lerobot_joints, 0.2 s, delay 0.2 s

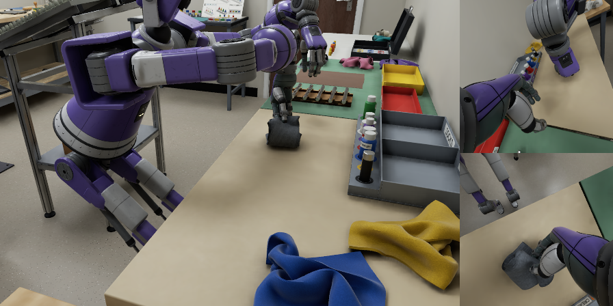R joints 132 -2 -92 83 92 -98 -33, 474 57 55, 35 -65 -67, -31 60 -74, 7, tips 15 35 125, 24 56 126, 7 57 125, -10 40 65. L joints 101 64 -36 100 100 -90 -21, 505 278 152, 0 0 -100, -57 82 0, 42, tips 15 -18 124, 24 -75 125, 6 -76 125, -10 -40 66. Torso joints 299. Base. Camera 665 -950 455, -30 84 -45, 94 33 0
{"right_j1.pos": 132.2, "right_j2.pos": -1.6, "right_j3.pos": -92.0, "right_j4.pos": 83.2, "right_j5.pos": 91.8, "right_j6.pos": -97.6, "right_j7.pos": -33.5, "right_grip.pos": 7, "right_thumb_x.pos": 15.0, "right_thumb_y.pos": 34.8, "right_thumb_z.pos": 124.6, "right_index_x.pos": 23.8, "right_index_y.pos": 55.8, "right_index_z.pos": 125.8, "right_middle_x.pos": 6.7, "right_middle_y.pos": 57.1, "right_middle_z.pos": 125.2, "right_ring_x.pos": -9.8, "right_ring_y.pos": 39.9, "right_ring_z.pos": 65.0, "left_j1.pos": 101.4, "left_j2.pos": 64.2, "left_j3.pos": -35.8, "left_j4.pos": 100.4, "left_j5.pos": 99.8, "left_j6.pos": -90.1, "left_j7.pos": -20.7, "left_grip.pos": 44, "left_thumb_x.pos": 15.2, "left_thumb_y.pos": -18.3, "left_thumb_z.pos": 124.1, "left_index_x.pos": 23.5, "left_index_y.pos": -75.2, "left_index_z.pos": 125.1, "left_middle_x.pos": 6.5, "left_middle_y.pos": -75.7, "left_middle_z.pos": 125.1, "left_ring_x.pos": -9.8, "left_ring_y.pos": -40.2, "left_ring_z.pos": 66.0, "t1.pos": 299.3, "forward.pos": 0.0, "left.pos": 0.0, "turn_left.pos": 0.0}

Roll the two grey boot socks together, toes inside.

{"right_j1.pos": 128.9, "right_j2.pos": 4.1, "right_j3.pos": -86.8, "right_j4.pos": 85.4, "right_j5.pos": 94.5, "right_j6.pos": -93.0, "right_j7.pos": -36.1, "right_grip.pos": 26, "right_thumb_x.pos": 14.9, "right_thumb_y.pos": 26.2, "right_thumb_z.pos": 124.6, "right_index_x.pos": 23.8, "right_index_y.pos": 67.1, "right_index_z.pos": 125.8, "right_middle_x.pos": 6.2, "right_middle_y.pos": 67.4, "right_middle_z.pos": 125.4, "right_ring_x.pos": -9.8, "right_ring_y.pos": 39.9, "right_ring_z.pos": 66.0, "left_j1.pos": 101.4, "left_j2.pos": 64.2, "left_j3.pos": -35.8, "left_j4.pos": 100.4, "left_j5.pos": 99.8, "left_j6.pos": -90.1, "left_j7.pos": -20.7, "left_grip.pos": 44, "left_thumb_x.pos": 15.1, "left_thumb_y.pos": -17.6, "left_thumb_z.pos": 124.1, "left_index_x.pos": 23.5, "left_index_y.pos": -75.1, "left_index_z.pos": 125.1, "left_middle_x.pos": 6.5, "left_middle_y.pos": -75.6, "left_middle_z.pos": 125.1, "left_ring_x.pos": -9.9, "left_ring_y.pos": -40.5, "left_ring_z.pos": 65.6, "t1.pos": 299.3, "forward.pos": 0.0, "left.pos": 0.0, "turn_left.pos": 0.0}
